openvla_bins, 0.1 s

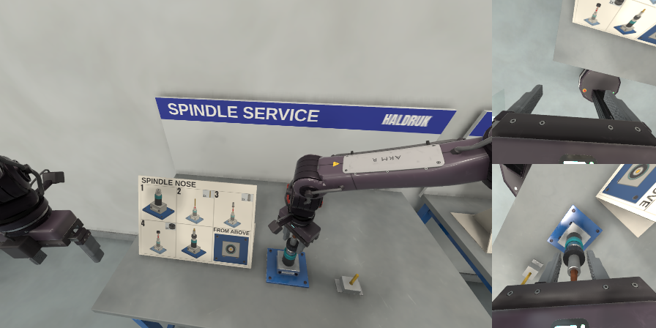R 145 242 599, 0 80 60, -59 -49 64, 45. L -372 193 407, 0 80 60, 100 -2 3, 110. Base. Camera 714, 0 -80 -61

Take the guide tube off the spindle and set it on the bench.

127 124 126 128 128 128 122 128 128 128 128 128 128 255 128 128 128
